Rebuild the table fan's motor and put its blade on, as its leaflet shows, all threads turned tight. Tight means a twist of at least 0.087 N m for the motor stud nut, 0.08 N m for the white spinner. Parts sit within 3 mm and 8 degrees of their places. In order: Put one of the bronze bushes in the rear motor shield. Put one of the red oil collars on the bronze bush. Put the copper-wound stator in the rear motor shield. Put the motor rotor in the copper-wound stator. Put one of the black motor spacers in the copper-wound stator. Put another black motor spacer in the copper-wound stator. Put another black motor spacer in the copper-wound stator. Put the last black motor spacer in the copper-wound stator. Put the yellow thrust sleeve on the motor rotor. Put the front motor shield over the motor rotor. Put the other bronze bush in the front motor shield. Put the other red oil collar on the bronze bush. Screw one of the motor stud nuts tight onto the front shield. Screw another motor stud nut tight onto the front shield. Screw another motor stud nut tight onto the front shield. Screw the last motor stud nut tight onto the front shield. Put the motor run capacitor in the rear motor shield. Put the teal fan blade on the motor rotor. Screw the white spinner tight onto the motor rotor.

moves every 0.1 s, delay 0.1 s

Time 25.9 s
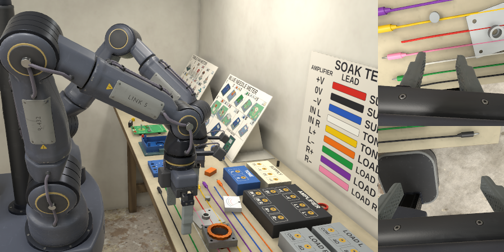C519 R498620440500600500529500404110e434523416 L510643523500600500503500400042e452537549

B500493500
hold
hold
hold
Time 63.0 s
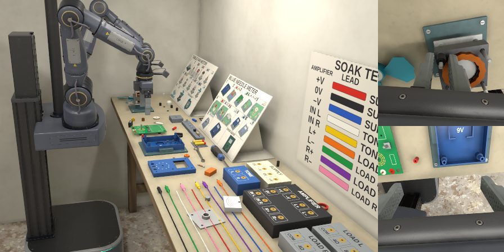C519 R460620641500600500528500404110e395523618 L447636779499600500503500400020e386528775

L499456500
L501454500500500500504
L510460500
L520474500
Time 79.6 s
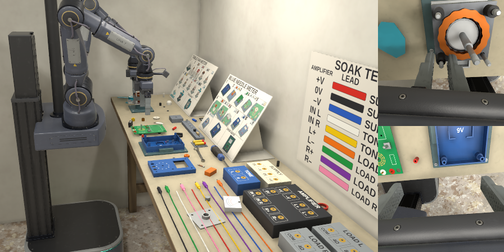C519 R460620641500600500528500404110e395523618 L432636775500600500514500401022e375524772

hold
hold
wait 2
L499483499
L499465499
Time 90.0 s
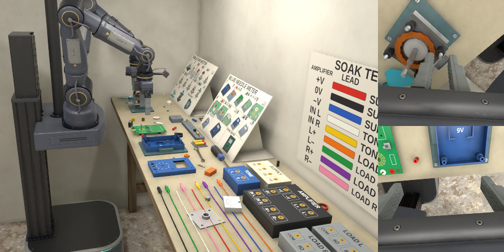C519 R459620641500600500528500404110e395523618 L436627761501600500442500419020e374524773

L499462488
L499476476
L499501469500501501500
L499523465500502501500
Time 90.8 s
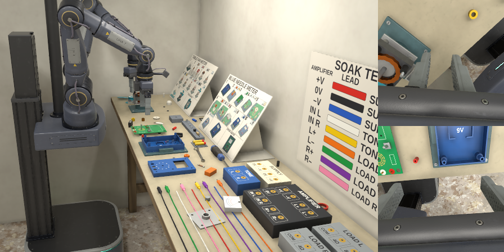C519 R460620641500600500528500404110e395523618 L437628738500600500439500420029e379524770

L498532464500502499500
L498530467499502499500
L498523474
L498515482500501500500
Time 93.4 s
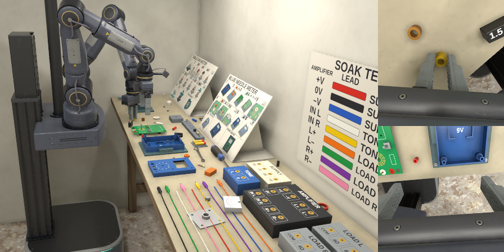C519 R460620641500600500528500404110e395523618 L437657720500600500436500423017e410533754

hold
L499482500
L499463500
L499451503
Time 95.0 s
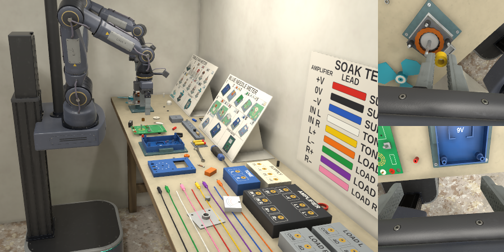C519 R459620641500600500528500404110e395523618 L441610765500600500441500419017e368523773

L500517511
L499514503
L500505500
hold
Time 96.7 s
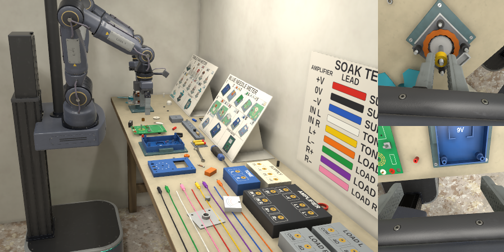C519 R459620641500600500528500404110e395523618 L441625770509599494441500419017e370524775

L499503500499500499500
L498502500498500497500
L499501500497500496500
L498501500497500496500
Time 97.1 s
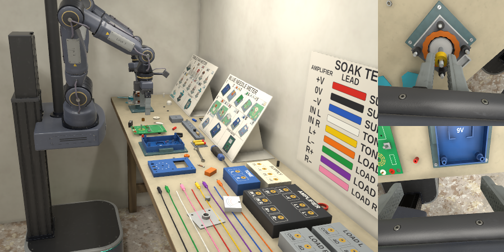C519 R460620641500600500528500404110e395523618 L441626770512599492441500419017e370525775

L499500500498500496500
hold
hold
hold
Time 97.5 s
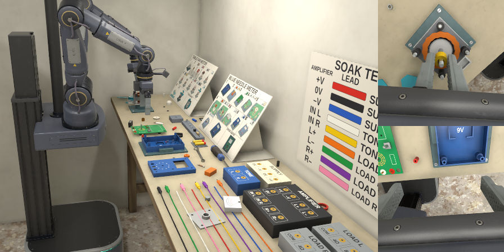C519 R459620641500600500528500404110e395523618 L441627771516598489441501419017e367524775

L499500499503501506500
L500500499507500511500
L501501498508500511500
L500503499507500508500
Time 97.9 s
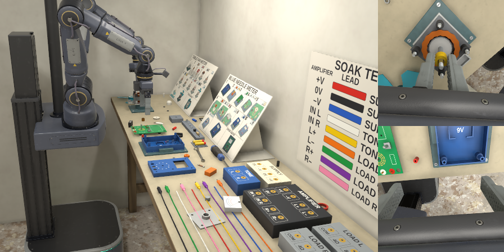C519 R460620641500600500528500404110e395523618 L441627770505600495441499419017e372525775

L499511500504500504500
L499518500
L499519500
L499516500
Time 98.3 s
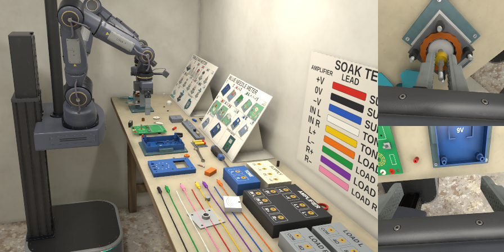C519 R459620641500600500528500404110e395523618 L442633770500600500441500419017e380527776

L499510500
L499505500500500500510
L499501500500500500508
L499500500
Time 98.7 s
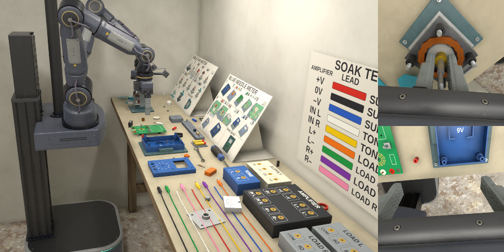C519 R459620641500600500528500404110e395523618 L442637770500600500441500419017e382527776

hold
hold
hold
L499481500
L499462500
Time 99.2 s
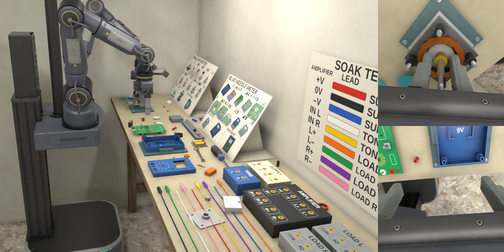C519 R460620641500600500528500404110e395523618 L441636770500600500441500419025e382527776

L499451499
L499450496
L498461482
L496479467
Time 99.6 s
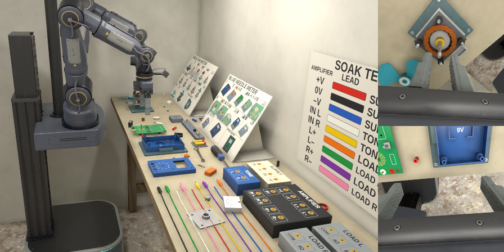C519 R459620641500600500528500404110e395523618 L441616769500600500441500419025e371524774

L494500457
L493518454
L494527453
L494528453
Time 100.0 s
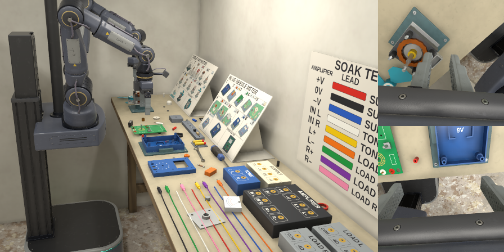C519 R459620641500600500528500404110e395523618 L440618750500600500441500419025e372524772

L495530463
L496532474
L497530485
L498525493
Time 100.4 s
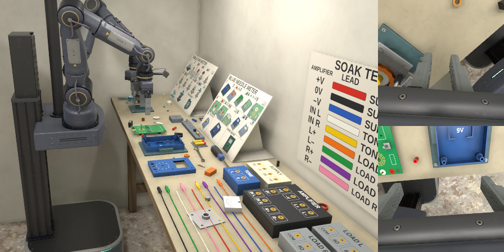C519 R460620641500600500528500404110e395523618 L439631735500600500441500419025e384525768

L499514498
L499504500
hold
hold
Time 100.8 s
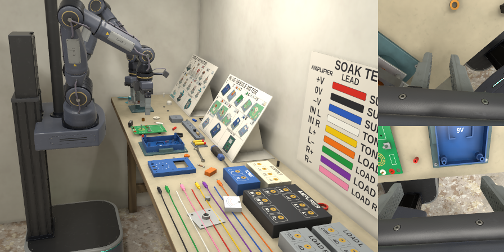C519 R459620641500600500528500404110e395523618 L439637734500600500441500419025e390526767

R499499500
R499495500e500496500 L499495500e500496500
R499488500e500488500 L499488500e500489500
R499480500e500482500 L499480500e499482500
R499475500e498480500 L499475500e497479501
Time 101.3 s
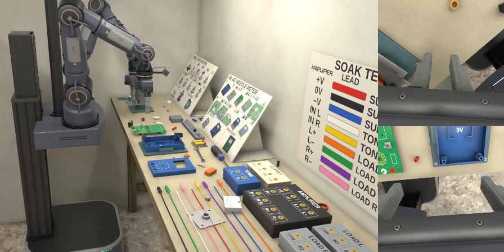C519 R460618641500600500528500404110e395521618 L438634734500600500441500419025e389524767

R499476501e499480500 L499476500e498479501
R499478500e500480500 L499478500e499480500
R499479500e500480500 L499479500e500480500
R499479500e500479500 L499478500e500479500
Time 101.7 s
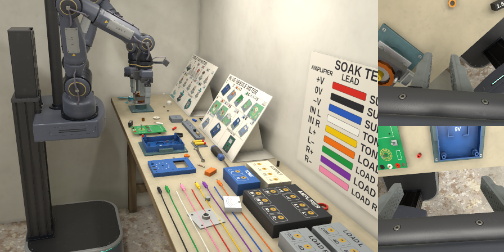C519 R459608641500600500528500404110e394512618 L438624734500600500441500419025e389515767

R499479500e501479500 L499479501e500479500
R499479500e500479500 L499479500e501479500
R499482500e502479500 L499482500e503480499
R498490500e504483500 L499490500e505485499
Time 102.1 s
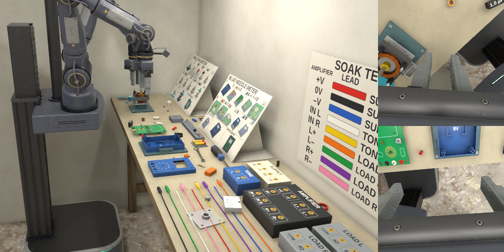C519 R460598641500600500528500404110e394503618 L439615734500600500441500419025e388506767

L499496500
hold
hold
hold
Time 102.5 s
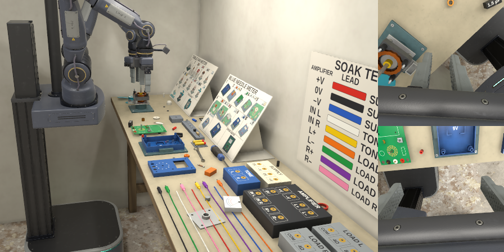C519 R459596641500600500528500404110e396498618 L439612734500600500441500419025e390502767

hold
B500499500
B501496500
R499499500 B501490500
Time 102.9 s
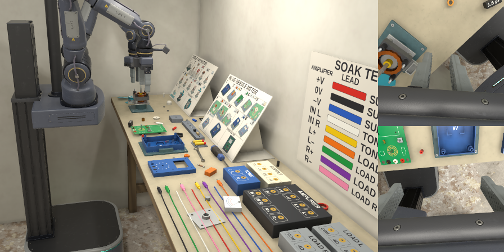C519 R459596641500600500528500404110e395499618 L439612734500600500441500419025e390502767

B501484500
B502479500
B503475500
B504469500
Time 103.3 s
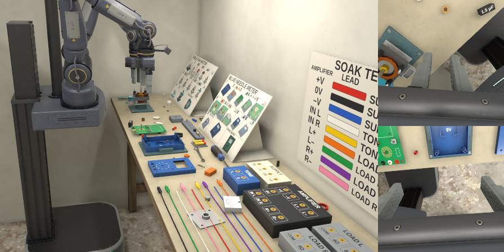C519 R462596635500600500528500404110e398499612 L441612728500600500441500419025e392502761

B504465500
B504460500
B504455500
B505451500
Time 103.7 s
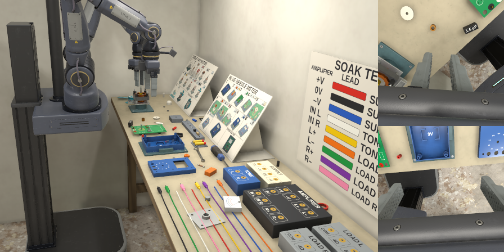C519 R468596621500600500528500404110e404499598 L447612714500600500441500419025e398502747

B506446500
B506444500
B506440500
B507436500
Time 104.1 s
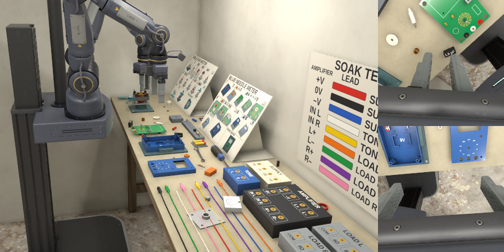C519 R477596600500600500528500404110e412499577 L456612693500600500441500419025e407502726

B507434500
B507432500
B507430500
B508430500
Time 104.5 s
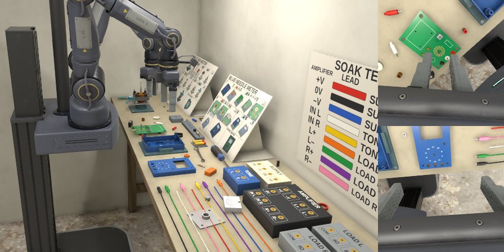C519 R487596573500600500528500404110e423499550 L466612666500600500441500419025e418502699

B508426500
B508427500
B507428500
B508427500
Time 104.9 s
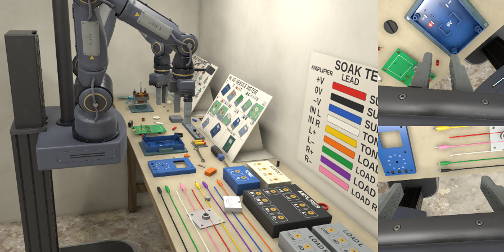C519 R500596543500600500528500404110e435499520 L479612636500600500441500419025e430502669

B508427500
B507429500
B507429500
B507431500
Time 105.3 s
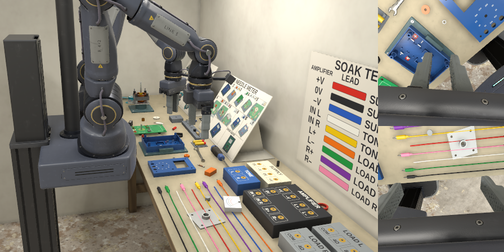C519 R512596514500600500528500404110e447499491 L491612607500600500441500419025e442502640

B507434500
B507436500
B507438500
B506441500
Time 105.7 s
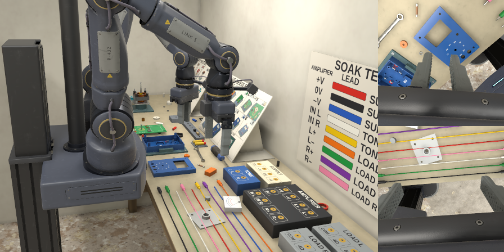C519 R523596486500600500528500404110e458498463 L502612580500600500441500419025e453502612

B506446500
B505449500
B505454500
B504458500
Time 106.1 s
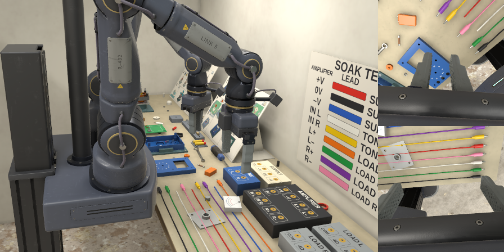C519 R532596463500600500528500404110e468498441 L511612557500600500441500419025e462502590

B504462500
B504467500
B503472500
B502478500
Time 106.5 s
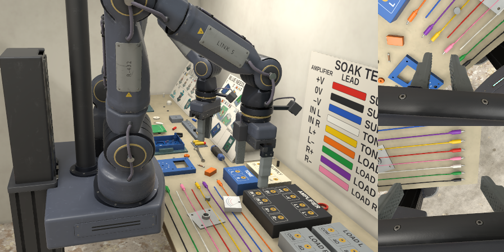C519 R538596448500600500528500404110e474499425 L517612541500600500441500419025e468502574

B502482500
B501488499
B501493500
hold
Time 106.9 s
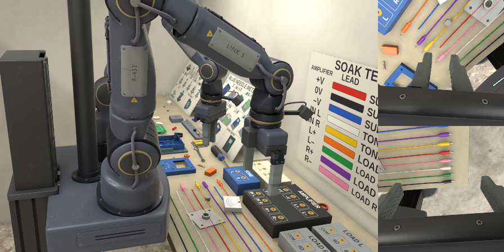C519 R541596440500600500528500404110e477498417 L520612533500600500441500419025e471502567

hold
hold
hold
hold
